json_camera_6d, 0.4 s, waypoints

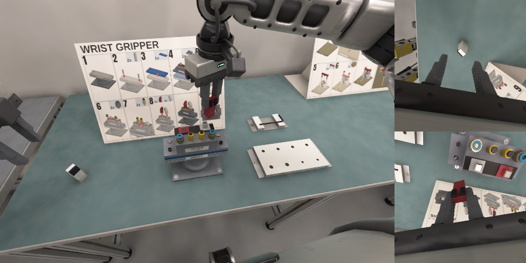R 33 -78 413, 0 64 76, -83 43 -36, 21. L -350 34 332, 0 64 76, -14 -76 64, 46. Base. Head -13 50. Camera 1308, 0 -65 -76
{"right": {"position": [0.033, -0.078, 0.413], "rotation": [0.562, 0.632, -0.534, -0.827, 0.431, -0.361], "gripper": 0.021}, "left": {"position": [-0.350, 0.034, 0.332], "rotation": [-0.989, 0.112, -0.093, -0.145, -0.757, 0.637], "gripper": 0.046}, "base": [0.000, 0.000, 0.000], "head": [-0.231, 0.868]}

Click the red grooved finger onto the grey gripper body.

{"right": {"position": [-0.021, -0.070, 0.352], "rotation": [0.998, 0.048, -0.041, -0.063, 0.765, -0.641], "gripper": 0.012}, "left": {"position": [-0.351, 0.033, 0.332], "rotation": [-0.989, 0.112, -0.092, -0.145, -0.757, 0.637], "gripper": 0.046}, "base": [0.000, 0.000, 0.000], "head": [-0.231, 0.868]}
